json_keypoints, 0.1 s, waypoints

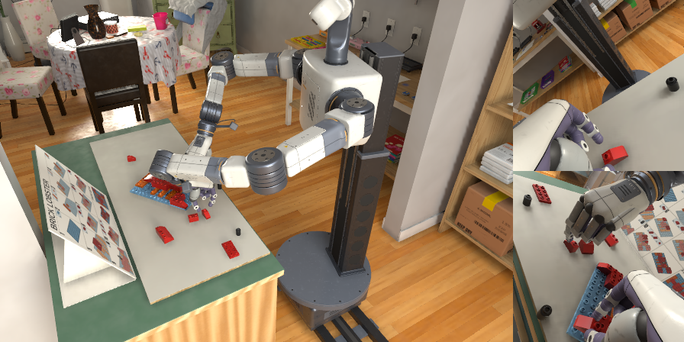R 512 -6 62, 1 3 -100, 63 78 3, 3, tips 15 33 124, 16 58 126, 7 45 63, -10 43 56, -22 42 51. L 531 163 53, 0 0 -100, 93 37 0, 16, tips 15 -25 124, 15 -69 125, 7 -43 74, -10 -40 66, -21 -39 60. Base. Camera 582 1146 888, -18 -79 -58, -97 23 -1
{"right": {"points": [511.2, -9.8, 181.6, 504.7, -15.1, 61.4, 519.5, 3.0, 62.0], "thumb": [14.9, 32.7, 124.2], "index": [15.8, 57.5, 125.6], "middle": [6.7, 44.8, 63.2], "ring": [-9.9, 43.1, 55.7], "little": [-21.7, 41.6, 50.9]}, "left": {"points": [530.2, 162.4, 173.0, 547.3, 169.2, 53.0, 513.7, 155.8, 52.9], "thumb": [14.7, -24.9, 124.4], "index": [15.4, -68.7, 125.4], "middle": [6.6, -43.4, 73.7], "ring": [-9.7, -40.1, 65.7], "little": [-21.3, -39.2, 59.8]}, "base": [0.0, 0.0, 0.000]}

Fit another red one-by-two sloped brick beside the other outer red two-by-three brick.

{"right": {"points": [510.5, -9.7, 173.7, 505.7, -15.4, 53.4, 519.1, 0.6, 54.0], "thumb": [16.8, 51.8, 117.6], "index": [18.7, 39.7, 118.0], "middle": [6.6, 44.7, 63.0], "ring": [-10.0, 42.6, 55.8], "little": [-21.0, 40.7, 51.8]}, "left": {"points": [530.3, 162.5, 172.9, 547.3, 169.4, 53.0, 514.0, 155.5, 52.9], "thumb": [14.9, -24.8, 124.4], "index": [15.3, -68.9, 125.4], "middle": [6.5, -43.3, 73.7], "ring": [-9.7, -40.1, 65.9], "little": [-20.9, -39.1, 59.1]}}
